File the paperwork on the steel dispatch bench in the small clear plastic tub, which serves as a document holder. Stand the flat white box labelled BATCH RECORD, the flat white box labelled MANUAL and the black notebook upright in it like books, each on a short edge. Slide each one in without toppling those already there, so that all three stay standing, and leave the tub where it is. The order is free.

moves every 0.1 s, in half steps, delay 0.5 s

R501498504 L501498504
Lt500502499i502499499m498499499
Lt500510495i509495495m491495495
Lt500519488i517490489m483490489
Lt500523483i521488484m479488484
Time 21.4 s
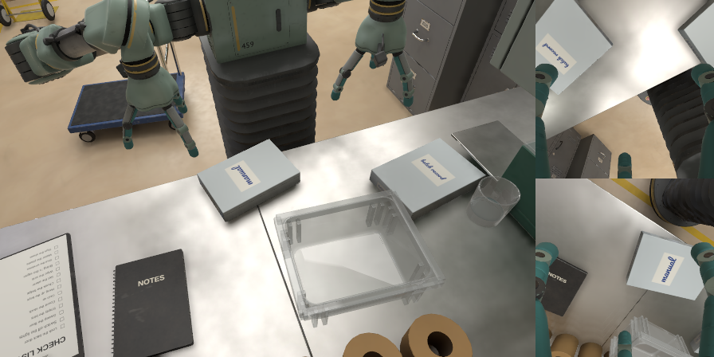C550 R439624385500600500595500530142t500418647i571541647m429541647e379590410 L546616406500600500405500470142t500582647i571459647m429459647e593574456

Lt500519485i517490486m483490486
hold
Lt500504496
R501496502 Li502499498m498499498
hold
L500500504502498506500
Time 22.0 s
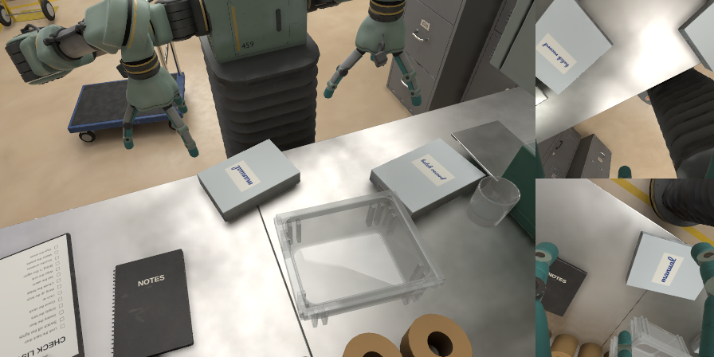C550 R439624385500600500595500530142t500418647i571541647m429541647e379590410 L546616406500600500405500470142t500605631i591448633m409448633e593574456

L499502509506496517500
L500508517515492535500
L501512525523488557500
L500518530531484574500
L502520533537480584500
L499522532541478589500
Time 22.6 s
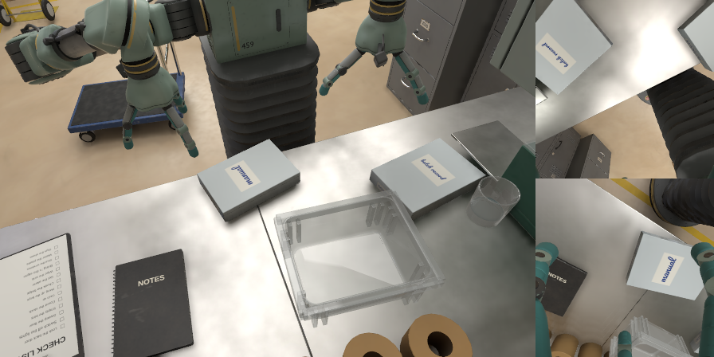C550 R439624385500600500595500530142t500418647i571541647m429541647e379590410 L546617406497600501405498469142t500609627i595445629m405445629e594575456

L495524532544476590500
L491524527544474590500
L485524523546474590500
L480524516549472586500
L476524511553470585500
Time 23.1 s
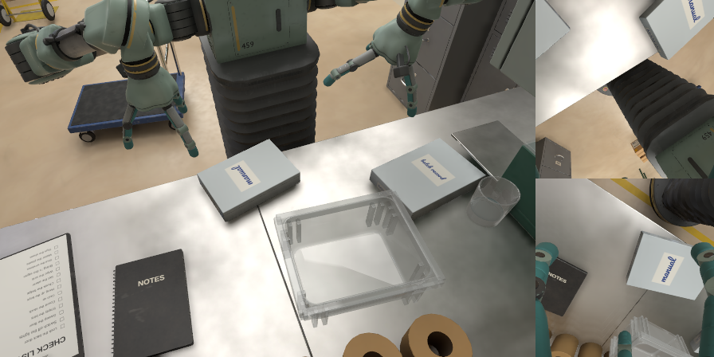C550 R439623385500600500595500530142t500418647i571541647m429541647e379590410 L545620412452586518418464455142t500609627i595445629m405445629e604593460

L472522504554466582500
L465522498557464579500
L459520492559462574500
L453520483562462569500
L447520477565460561500
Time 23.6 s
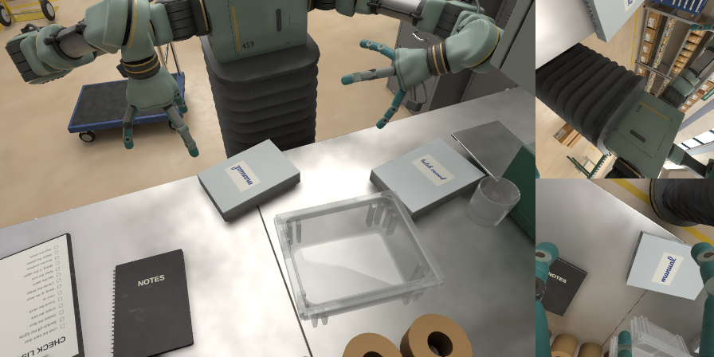C550 R439623385500600500595500530142t500418647i571541647m429541647e379590410 L541624416410536525458444429142t500609627i595445629m405445629e610621467

L442520470567460554500
L441518466569460547500
L439516461571460542500
L438518459571460536500
L435518456572462529500
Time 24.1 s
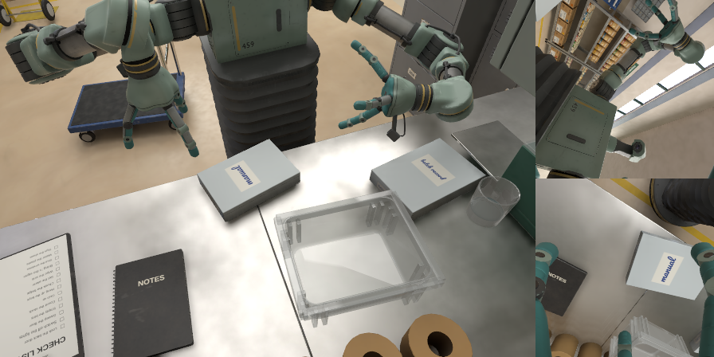C550 R439623385500600500595500530142t500418647i571541647m429541647e379590410 L532627413402482504502468405142t500609627i595445629m405445629e608647478

L437518455572464522500
L437518455572466516500
L439520456573468512500
L440520458573470507500
L441520460575472500500
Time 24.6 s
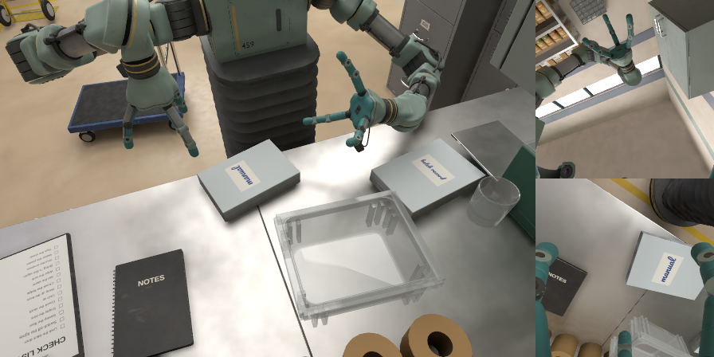C550 R439623385500600500595500530142t500418647i571541647m429541647e379590410 L520630404414463465530519407142t500609627i595445629m405445629e603661487

L442522464576476493500e500412402
L447522471578478486500e496390391
L451526477582480478500
L455524487581482472500
L457522494582484468500
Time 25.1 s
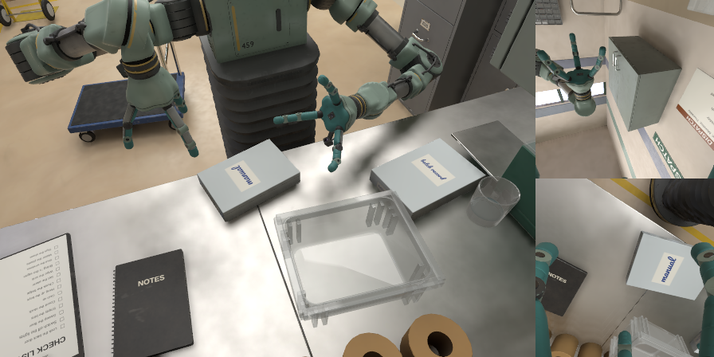C550 R439623385500600500595500530142t500418647i571541647m429541647e379590410 L508634394427482434543563435142t500609627i595445629m405445629e602657479

L461520504580486462500
L464518511579486460500
L467518521576486457500
L470516528575486455500
L470516534574484453500
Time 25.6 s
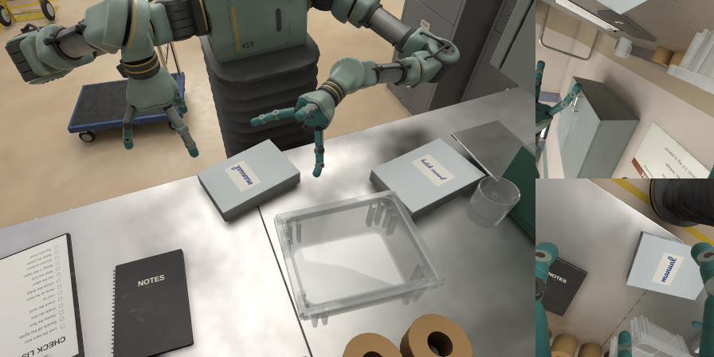C550 R439624385500600500595500530142t500418647i571541647m429541647e379590410 L498640389437528427557580481142t500609627i595445629m405445629e600633457

L471518538576484451500
L472526545576482451500
L471536549576484451500
L475552548567486456500
L480570539553490465500
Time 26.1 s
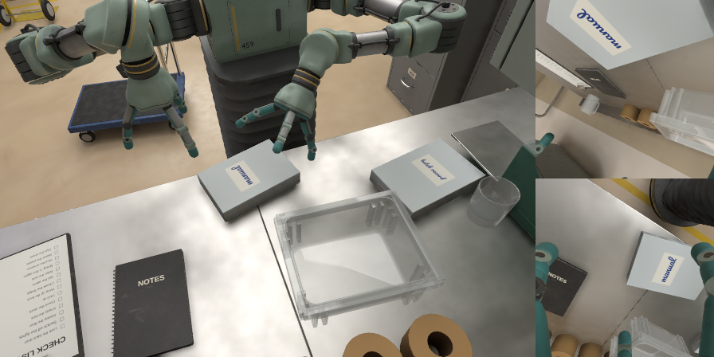C550 R439624385500600500595500530142t500418647i571541647m429541647e379590410 L492646392458576450577559524142t500609627i595445629m405445629e584599441

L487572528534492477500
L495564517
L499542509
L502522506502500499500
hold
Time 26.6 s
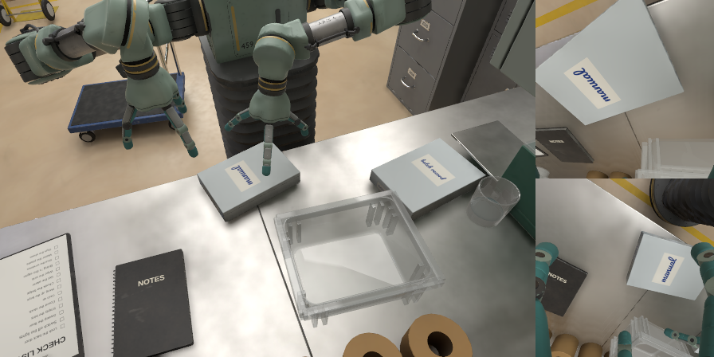C550 R439624385500600500595500530142t500418647i571541647m429541647e379590410 L487655401489599489585515551142t500609627i595445629m405445629e558583432

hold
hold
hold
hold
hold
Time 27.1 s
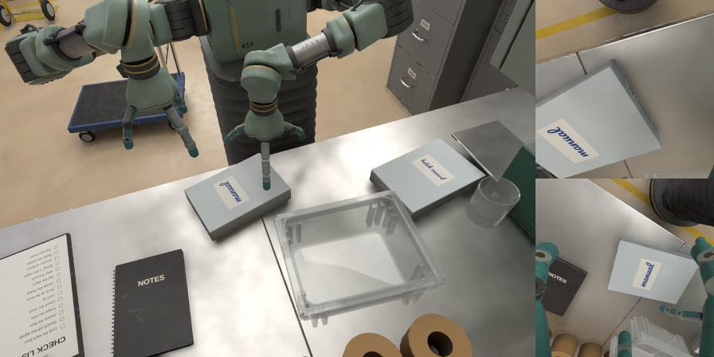C550 R439623385500600500595500530142t500418647i571541647m429541647e379590410 L487664403495600497585506553142t500609627i595445629m405445629e553587430

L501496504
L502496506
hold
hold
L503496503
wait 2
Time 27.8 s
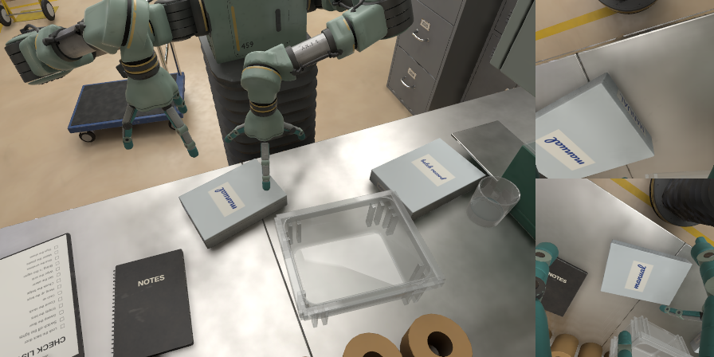C550 R439624385500600500595500530142t500418647i571541647m429541647e379590410 L486664403495600497585506553142t500609627i595445629m405445629e553587430

L502490495
L505480485501500497500
L508462465502498495500
L512454451504498492500
L511474449504500492500
L508506459504500492500
L506528475
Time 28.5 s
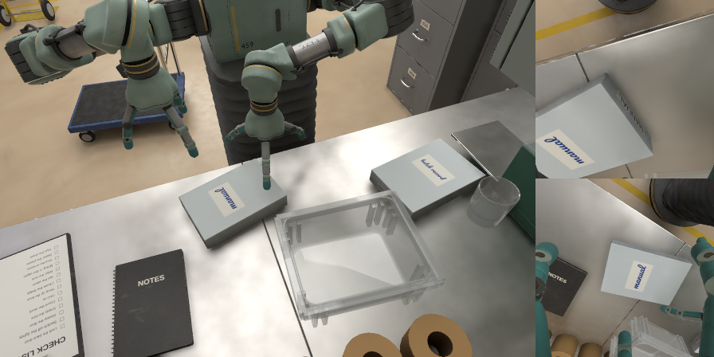C550 R439624385500600500595500530142t500418647i571541647m429541647e379590410 L487663403495600497585506553142t500609627i595445629m405445629e553587430

L504534488
L503522497
hold
hold
hold
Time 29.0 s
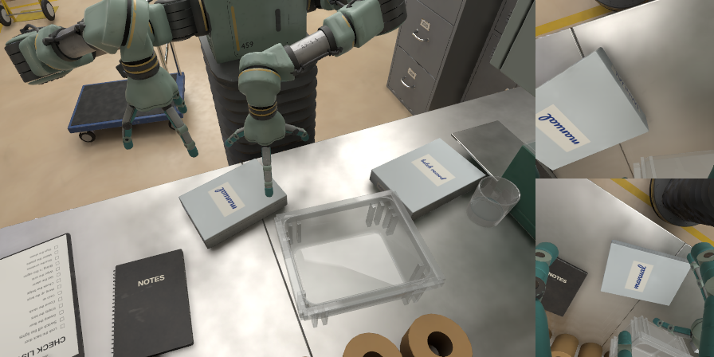C550 R439624385500600500595500530142t500418647i571541647m429541647e379590410 L488660394500600500585500553142t500609627i595445629m405445629e548586429

L501498502
L501498502
L501504502
L501514502
L501528502501500502500
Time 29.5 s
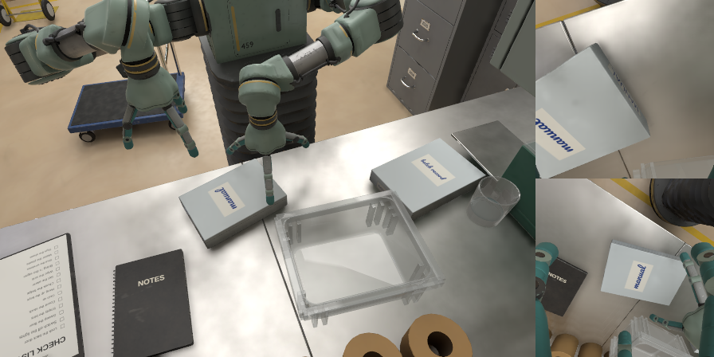C550 R439623385500600500595500530142t500418647i571541647m429541647e379590410 L489663393500600500584500554142t500609627i595445629m405445629e548589428

L501542502
L501546504t500491507i492505506m508505506
L501540504t500488510i488507508m512507508
L501528504t500489509i489506508m511506508
L501518504t500488510i490506508m510506508
Lt500488508i490506508m508504506
Lt500488508i490506508m500500499
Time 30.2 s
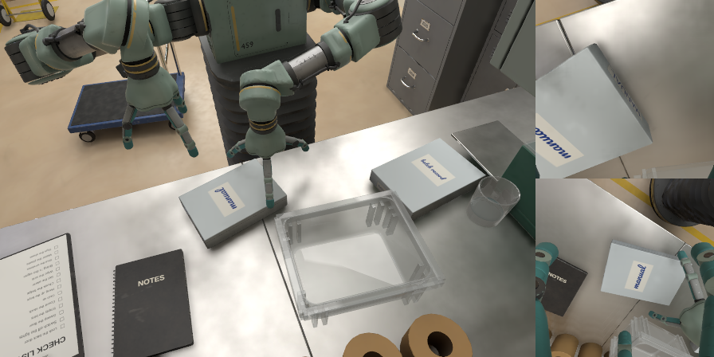C550 R439624385500600500595500530142t500418647i571541647m429541647e379590410 L489668393500600500584500554142t500609627i595445629m405445629e548593427

Lt500500499i496502502m505502503
Lt500500499i492504503m510504505
Lt500497500i487506505m516508509
Lt500493502i485507506m517509509
Lt500494502
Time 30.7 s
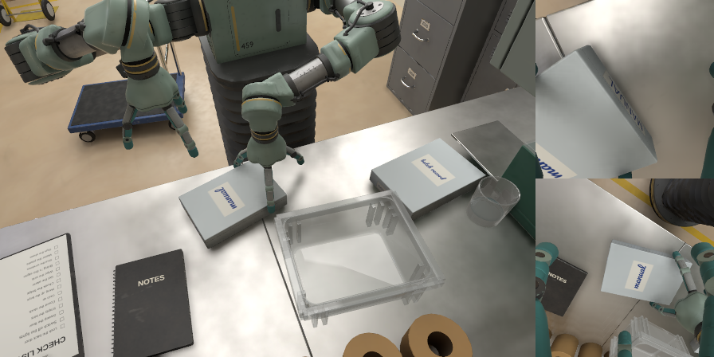C550 R439623385500600500595500530142t500418647i571541647m429541647e379590410 L488673393499600500584501554142t500590642i583453639m416452638e548596427

Li486505506m516507508
hold
hold
hold
Lm516505507
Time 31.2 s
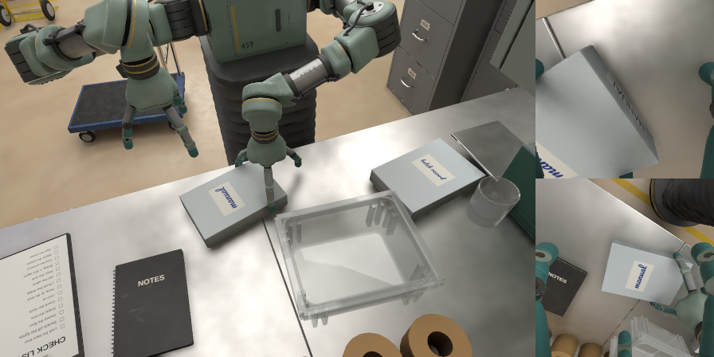C550 R439624385500600500595500530142t500418647i571541647m429541647e379590410 L488673393499600500584501554142t500584644i580457640m416455638e548596427

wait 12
L507500508
L517500517
L533500531
L549500546
L570500562
L587500574
L600500580
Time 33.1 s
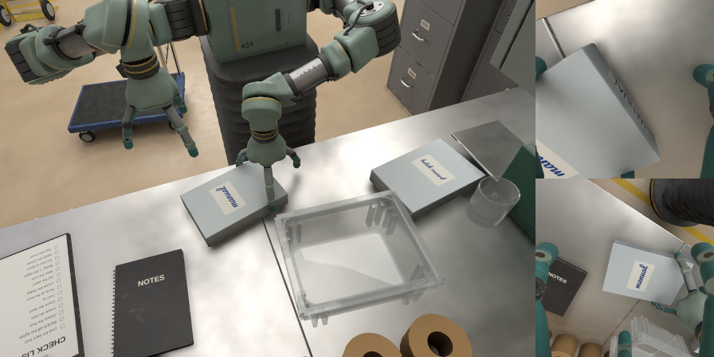C550 R439624385500600500595500530142t500418647i571541647m429541647e379590410 L489673393499600499585501553142t500582644i581459640m417457639e549596427

L608500579
L613500576
L614500567
L606500557
L591500545
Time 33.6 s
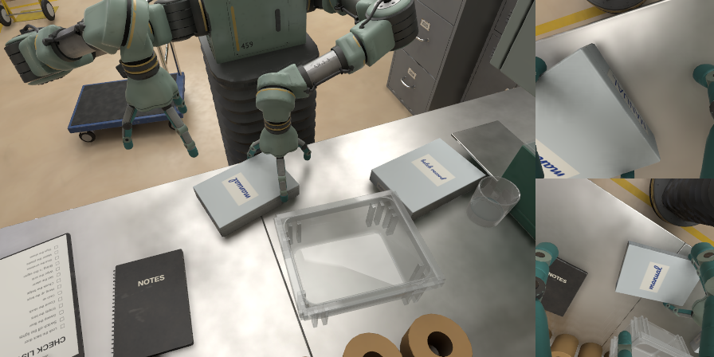C550 R439623385500600500595500530142t500418647i571541647m429541647e379590410 L499673403499600499584501553142t500582644i581459640m417457639e563593431

L570500534
L549500523i487504506m515505507
L530498512t500507497i494500503m508501504
Lt500519490i507492496m495494497
Lt500525484i514488489m488489490
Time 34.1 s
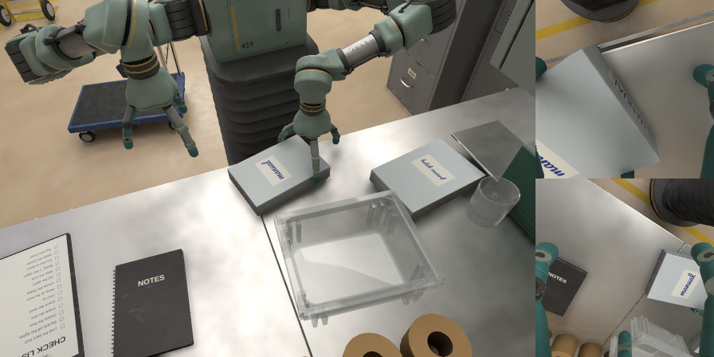C550 R439623385500600500595500530142t500418647i571541647m429541647e379590410 L520673415499600499585501553142t500582644i581459640m417457639e583591442

Lt500520486i514488488m487489489
L503496503i510491490
L501496504i504496496m496497497
hold
hold
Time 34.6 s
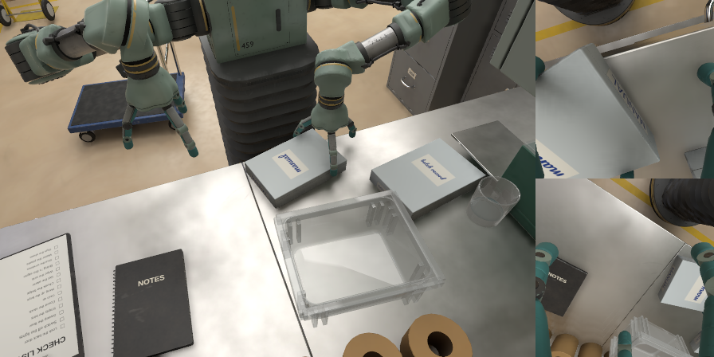C550 R439624385500600500595500530142t500418647i571541647m429541647e379590410 L528673418500600500585501553142t500594639i585455638m415453638e589591446

hold
L501486502
L501468502
L501430502
L499398503498504501500
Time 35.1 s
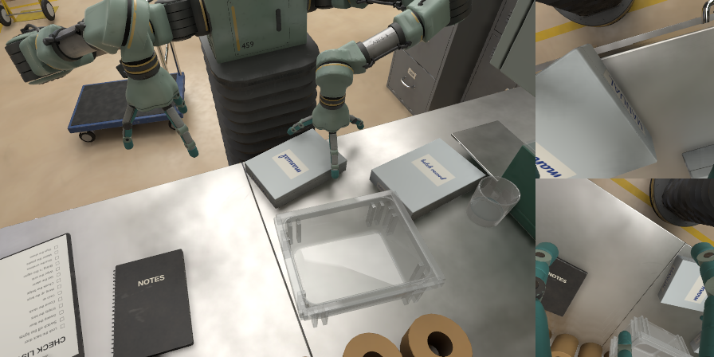C550 R439624385500600500595500530142t500418647i571541647m429541647e379590410 L528673418500600500584500554142t500609627i596444628m404444628e589591446

L492376496498526501500e495434521
L481378490496554501500
L473398484496578500500
L467424480496592500500
L466448478496600500500
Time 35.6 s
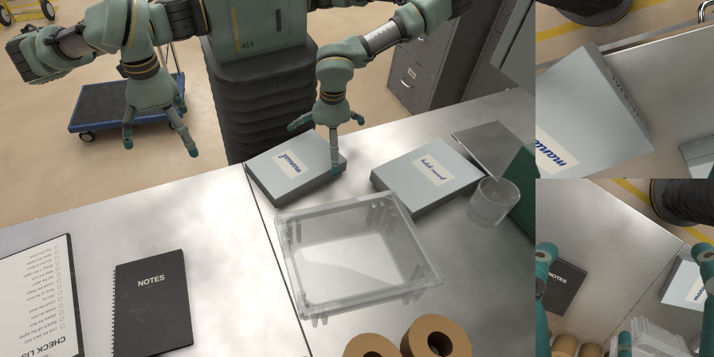C550 R439624385500600500595500530142t500418647i571541647m429541647e379590410 L528665418500600500585500553142t500609627i596444628m404445629e589585447

L466464476497602499500
L464474477497604499500
L462480478497602499500
L463486480497602499500
L463490480497602499500
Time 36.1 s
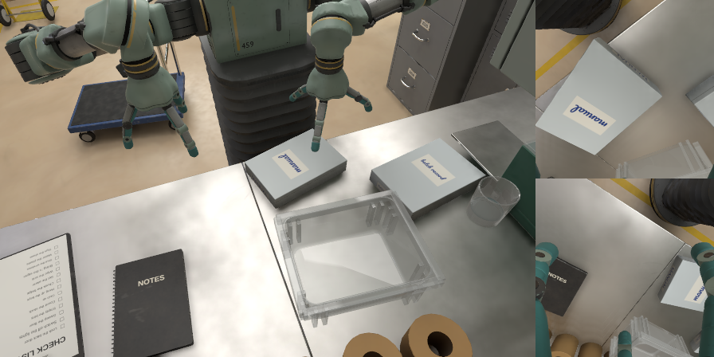C550 R439624385500600500595500530142t500418647i571541647m429541647e379590410 L523646415499600497600501509142t500609627i596444628m404445629e586578448

L463494480499604496500
L463496480499604496500
L461498480499604498500e458556462
L461502480501602497500
L463504480501602497500
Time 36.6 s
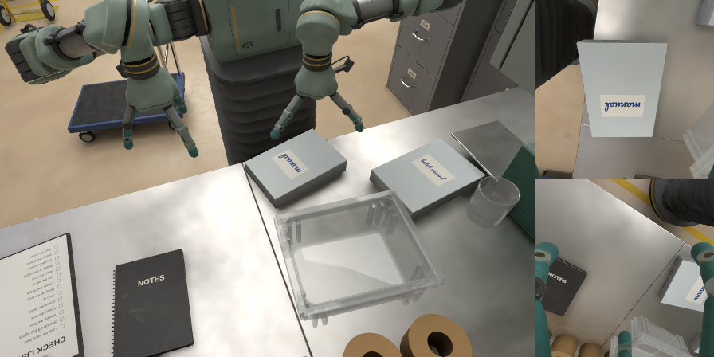C550 R439624385500600500595500530142t500418647i571541647m429541647e379590410 L515643410498600497582500443142t500609627i596444628m404445629e580584442

L463508480501602497500
L463510482503604497500
L461514482503604497500
L461520482503604497500
L461526482503604497500e439568473
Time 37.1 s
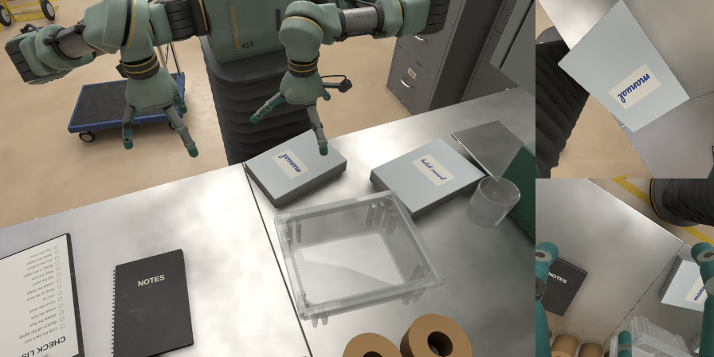C550 R439623385500600500595500530142t500418647i571541647m429541647e379590410 L508643405498600499525499403142t500609627i596444628m404445629e572593435

L461536482505602496500e435566475
L463548482506598493500e437558480
L469568486504584494500e448560487
L477578489505564496500e461564493
L488574496502538499500e478564498
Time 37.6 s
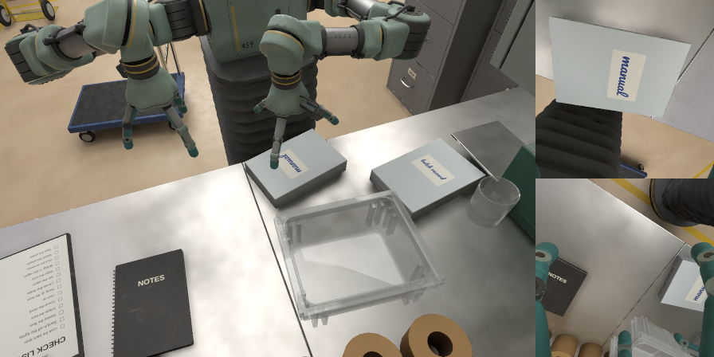C550 R439624385500600500595500530142t500418647i571541647m429541647e379590410 L500646401501600502457502410142t500609627i596444628m404445629e562603429

L494560500
L499536503
hold
hold
hold
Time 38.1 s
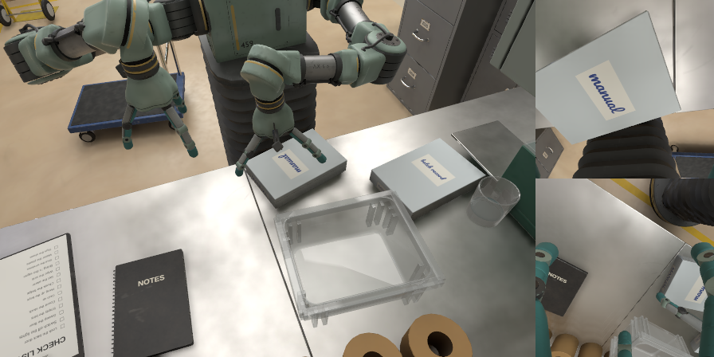C550 R439623385500600500595500530142t500418647i571541647m429541647e379590410 L494659398505600504417507445142t500609627i596444628m404445629e553615427

hold
L502508499
L502520495
L502536495499500498500
L501546497t500496503i495503503m505503503
L502546499t500488510i488507509m512507508
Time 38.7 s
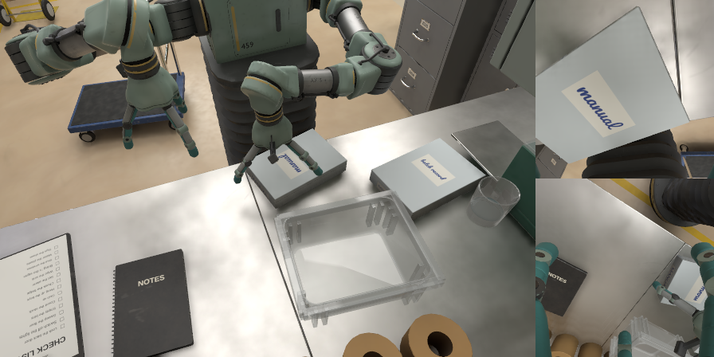C550 R439623385500600500595500530142t500418647i571541647m429541647e379590410 L494664398505600504415506447142t500609627i596444628m404445629e552619427

L501540502
L501526502t500488509i489506508m509505506
L501516502t500486509i491505507m509505507
Lt500487508i488507508m501500500
Lt500489507i499500501
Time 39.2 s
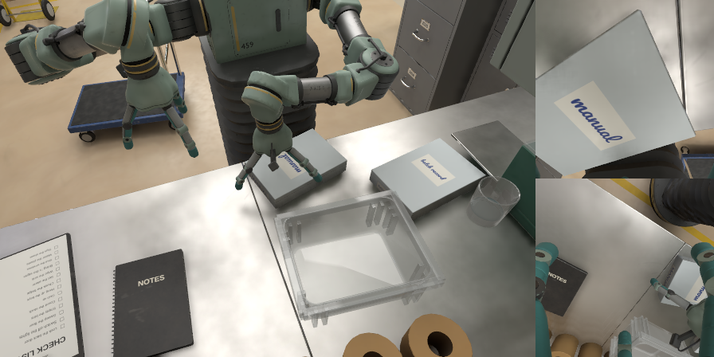C550 R439624385500600500595500530142t500418647i571541647m429541647e379590410 L494671397506600503416507447142t500605630i591447632m409448633e551625428

L501500504t500492504
L501498504t500493502i500499499m501500501
L501494504t500503497i493504504m505502503
Lt500498500i483510509m513507508
L501492504t500490502i473515511m524513511
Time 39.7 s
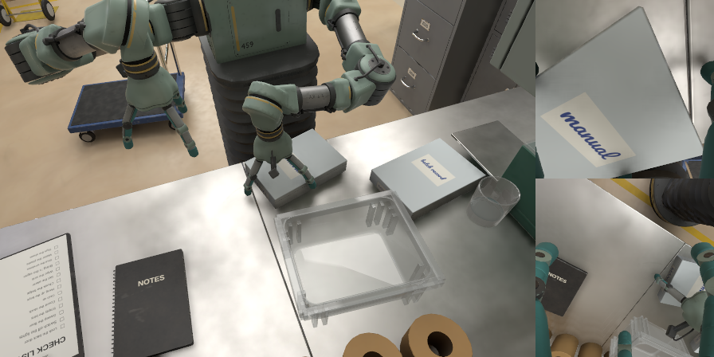C550 R439623385500600500595500530142t500418647i571541647m429541647e379590410 L494674397506600503416507447142t500586644i582453639m414451636e551628428

Lt500482505i466518511m530517512
L501494502t500485504i467516510
Lt500491502m530512511
L501494502
L501494502i469509508m530509510
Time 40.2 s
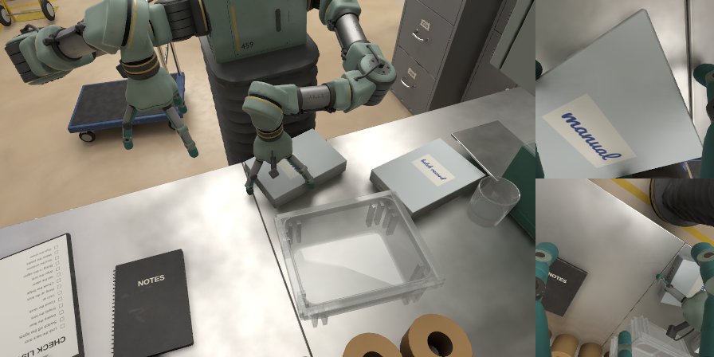C550 R439624385500600500595500530142t500418647i571541647m429541647e379590410 L494674397506600503416507447142t500579646i580457641m416454637e551628428

L501490504t500494501
L501484504m530508510
L501472504i468508508
L501462504
L501456504
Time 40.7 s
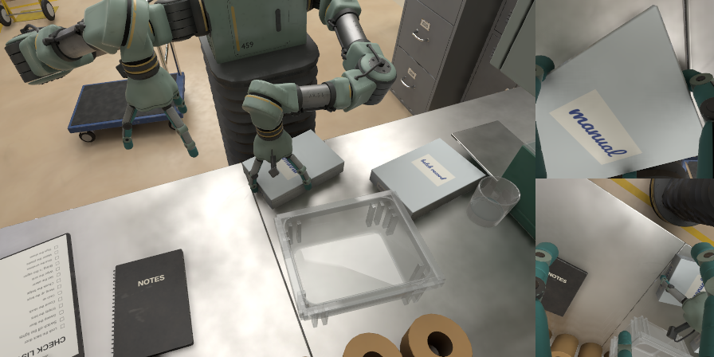C550 R439624385500600500595500530142t500418647i571541647m429541647e379590410 L494674397506600503416507447142t500570649i578464643m417460639e551627428

L501454502
L501466504
hold
L501490504
hold
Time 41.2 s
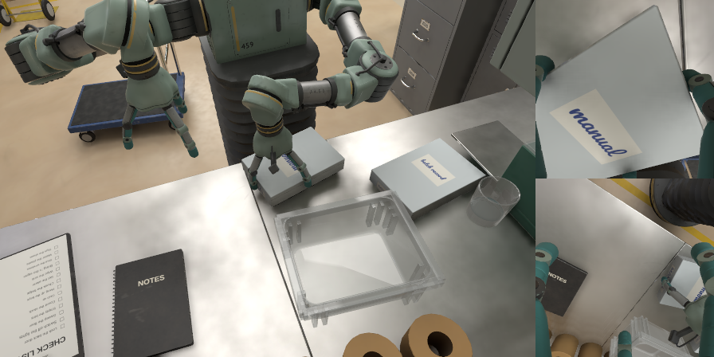C550 R439624385500600500595500530142t500418647i571541647m429541647e379590410 L494669397506600503416506447142t500569649i578464643m417460639e552623427

Li468507508
hold
L502490499
L505484492496496501500
L509470479488490502500m530507510
L517454464479482506500
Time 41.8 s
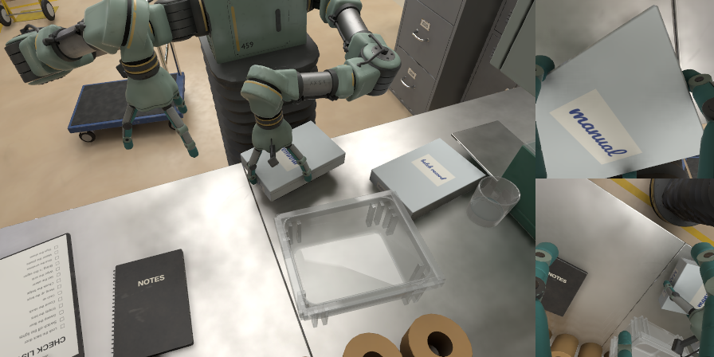C550 R439624385500600500595500530142t500418647i571541647m429541647e379590410 L494665397506600503415506447142t500569649i578464643m417460639e552620427

L525432446469472507500e520482503
L531412429459464511500
L537396416452458514500i467507508
L543384408446454516500
L544380405442454517500
L546378404440454518500m531507510
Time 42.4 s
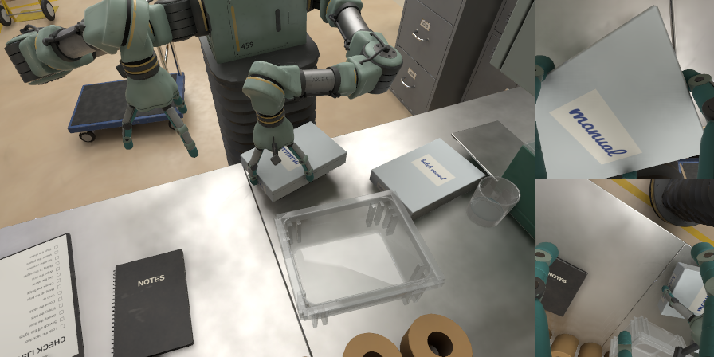C550 R439624385500600500595500530142t500418647i571541647m429541647e379590410 L495661393504600497419501442142t500569649i578464643m417460639e554617427

L548380405440454518500
Re503500497 L549382407439454518500e503500501
Re503500497 L549384407439454518500i467507508e497506499
L550386409437456519500
L552392410435458520500
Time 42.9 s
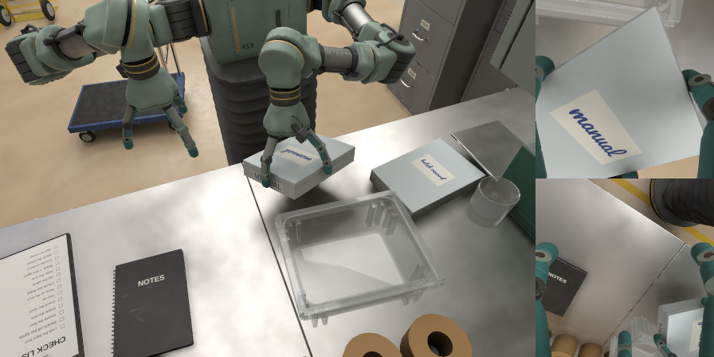C550 R439624385500600500595500530142t500418647i571541647m429541647e379590410 L502641374500593464440471426142t500569649i578463643m416460638e559612428

L555396412433462520500
L559404412431464521500
L563414411428468520500
L565432410428472520500
L565454410428476518500
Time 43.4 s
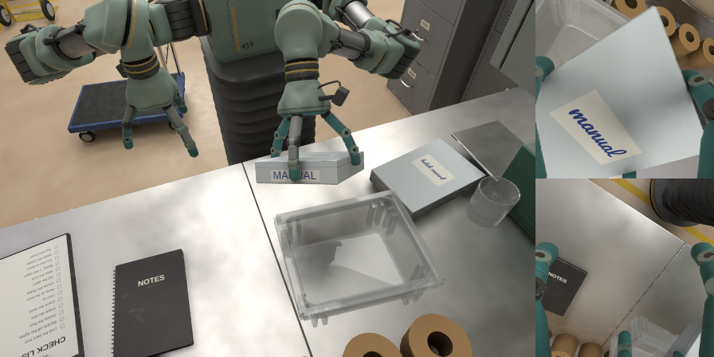C550 R439623385500600500595500530142t500418647i571541647m429541647e379590410 L512619354506572431469435431142t500569649i577463643m416459638e560611428

L558486419435484515500
L548518433447490511500m532507510
L534538453462496508500i467507508
L522542473476498505500
L512532487
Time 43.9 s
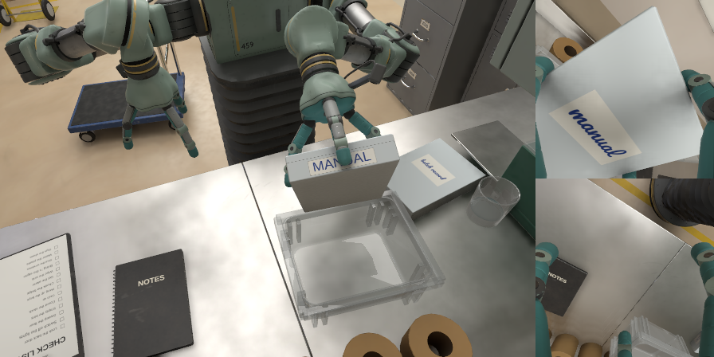C550 R439624385500600500595500530142t500418647i571541647m429541647e379590410 L524601335517536408494407463142t500569649i577463643m416459638e561615429

L506516498494500500500
hold
hold
hold
L504508505498500501500m532507510
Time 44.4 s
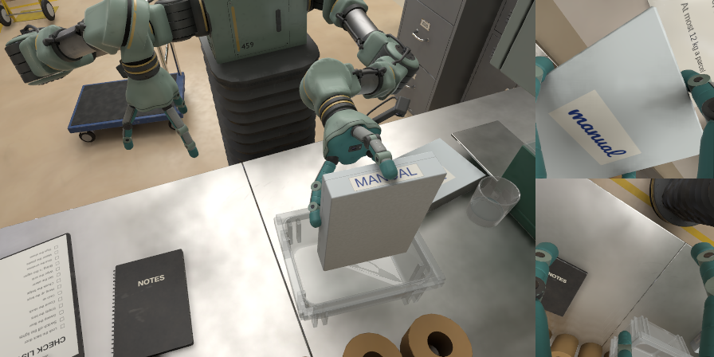C550 R439624385500600500595500530142t500418647i571541647m429541647e379590410 L532605323522508403502400492142t500568649i578463643m417459638e563624430

L507520506499498503500
L507540506
L507556506i467506508
L504574505498500501500
L501586504
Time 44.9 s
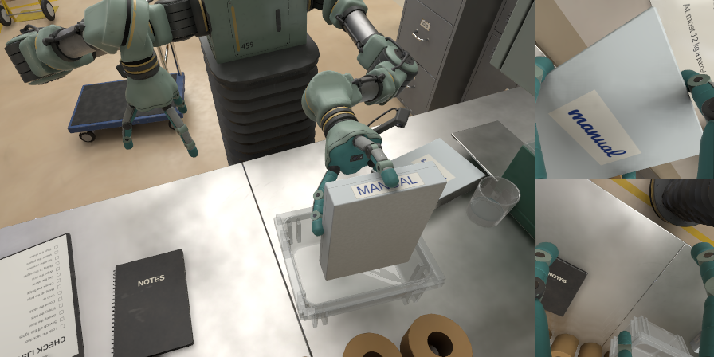C550 R439624385500600500595500530142t500418647i571541647m429541647e379590410 L532607322522507403502400493142t500568649i578463643m417459638e563625431

L501592504
L501590504
L501580504
L501568504
L500554504i466507508
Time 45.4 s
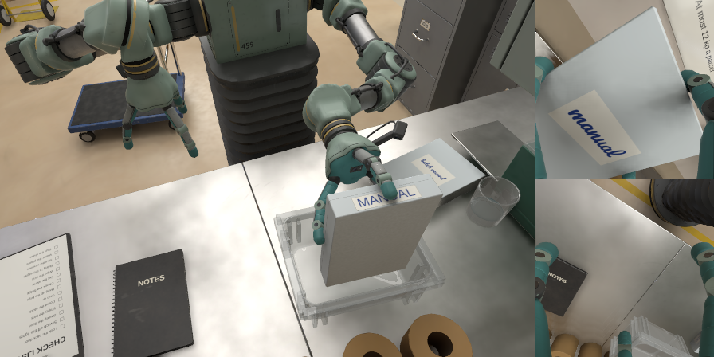C550 R439624385500600500595500530142t500418647i571541647m429541647e379590410 L533617322522507403503400494142t500568649i577462643m417458638e563632433

L500542504
L500530504
L501522504t500497500i478510507m522509509
Lt500499500i492502503m508502504
Lt500501500i500499500m499499500
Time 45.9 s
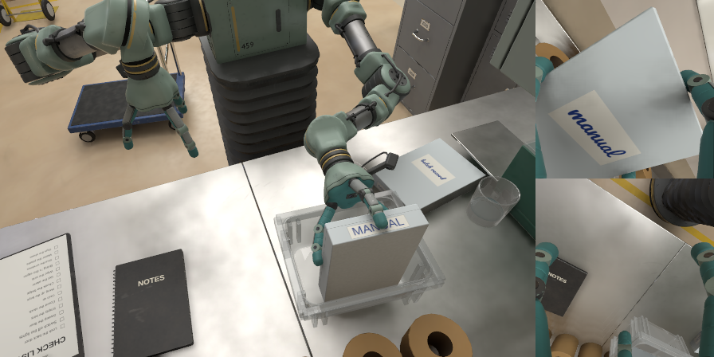C550 R439624385500600500595500530142t500418647i571541647m429541647e379590410 L533634322522506403503400495142t500568649i577462643m417458638e563641435

L501496504t500502501i501498499m498498499
L501494504t500503501i501497498m498498498
Lt500504500i502497498m497498498
L501496504t500524488i512489491m491491493
Lt500534480i518484485m489489491
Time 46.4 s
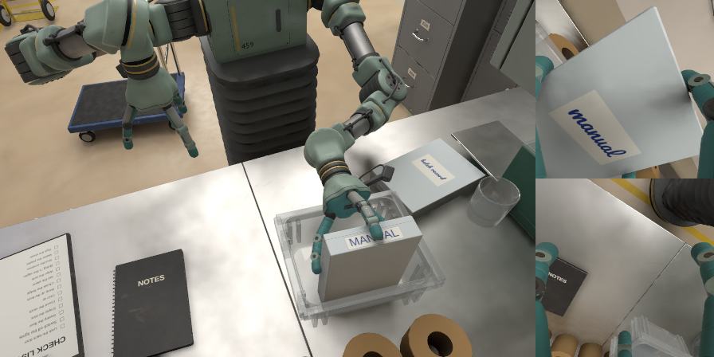C550 R439624385500600500595500530142t500418647i571541647m429541647e379590410 L533640322522506403503400495142t500569649i579463642m416458638e562644436

Lt500531480i513487489m494491493
Li506493494m499496497
Lt500507494m501498500
hold
Rt500498499i502501499m498501499 Li500499500
